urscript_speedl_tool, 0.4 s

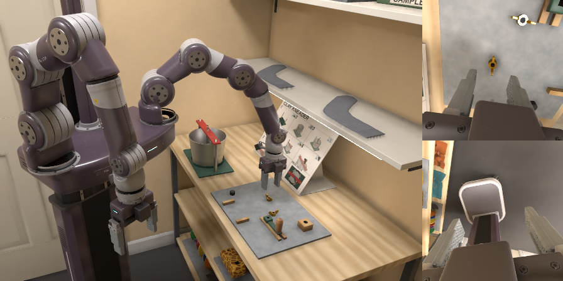R -181 623 688, 0 100 0, -63 0 -77, 94. L 243 795 1182, 0 100 0, -92 0 -39, 48. Base. Camera 882, 0 45 89, 100 -1 0

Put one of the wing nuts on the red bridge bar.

speedl(in_tool([0.000, 0.000, 0.000, 0.00, 0.00, 0.00]), a=5) # right
rq_move(0) # right
speedl(in_tool([-0.002, 0.000, 0.059, -0.01, 0.00, -0.08]), a=5) # left
rq_move(186) # left
set_base([0.000, 0.000, 0.000])
